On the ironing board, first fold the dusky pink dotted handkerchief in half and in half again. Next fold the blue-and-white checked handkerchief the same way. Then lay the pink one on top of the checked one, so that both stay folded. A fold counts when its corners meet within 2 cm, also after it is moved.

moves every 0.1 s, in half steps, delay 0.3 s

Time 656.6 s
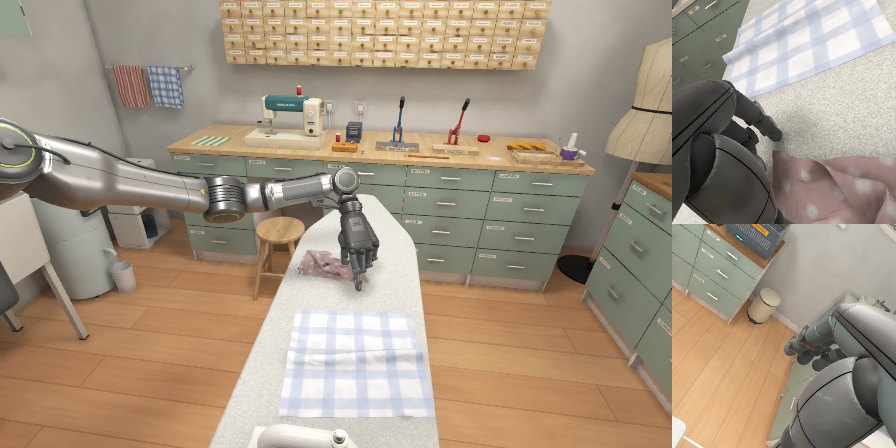C529 R516479299500600500599500487114t518487647i525624648m505625649r485625645l467623622e442488270 L514646438500600499469501595067t518502648i518386649m508448588r488452579l474453571e429597447

L498496495t501498500
L497478497
L496460500
L486446516501494498500
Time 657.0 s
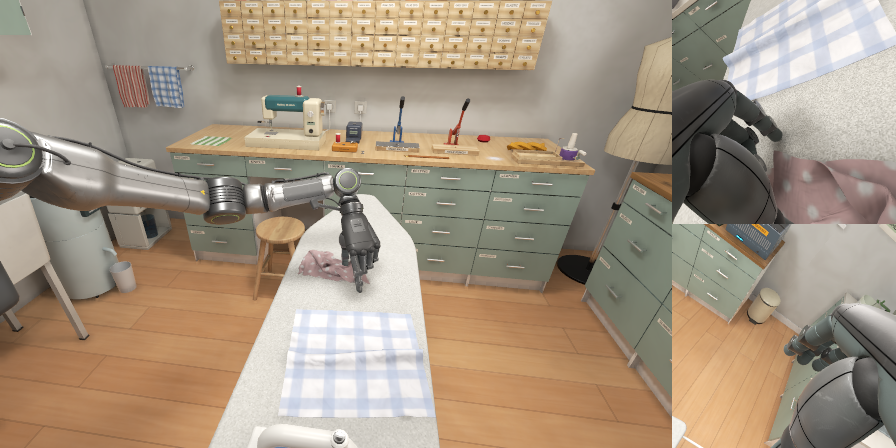C529 R516479299500600500599500487114t518487647i525624648m505625649r485625645l467623622e442488270 L514646436500600499469501595067t517502648i518386649m508448588r488452579l474453571e429597446

L474446534501490498500t500502500
L457456562500482500500
L444464582500476500500
L436472596500472500500
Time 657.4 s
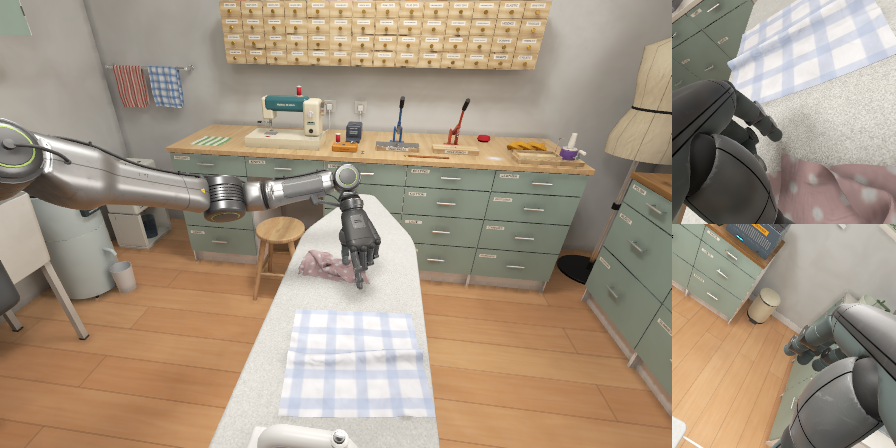C529 R516479299500600500599500487114t518487647i525624648m505625649r485625645l467623622e442488270 L514642436500600499469501595066t518500648i518386649m508448588r488452579l474453571e428596448

L434476600500470500500
L439480589500474500500
L451482572500478500500
L466488546
